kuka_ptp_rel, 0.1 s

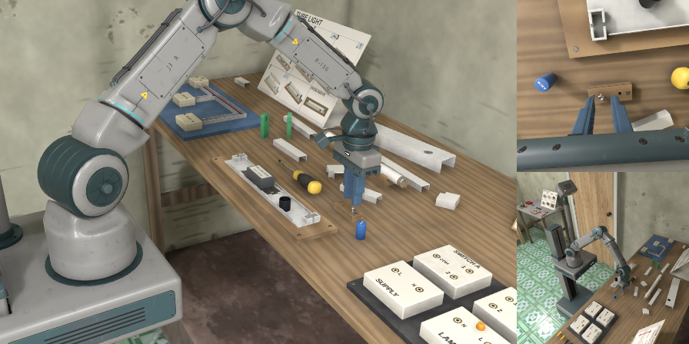R joints -17 46 -27 91 26 50 -16, 625 -5 901, -1 1 -100, 6 100 1, 22. Torso joints 537. Base. Camera -136 -902 1528, 45 78 -44, 87 -50 1

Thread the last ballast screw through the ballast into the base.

PTP_REL {A1 0.12, A2 0.10, A3 0.01, A4 -0.17, A5 -0.06, A6 0.14, A7 -0.26}
